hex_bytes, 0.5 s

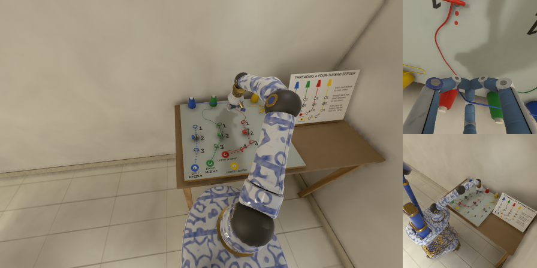R 199 625 719, 0 95 32, -99 -5 15, 0, tips 0 -7 133, 6 4 134, -7 4 133. Base. Head -6 51. Camera 1456, 0 78 62, 100 0 0

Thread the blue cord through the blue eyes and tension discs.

7C374D80E8187FF74DFFF800800800800800800800800800800800800800800
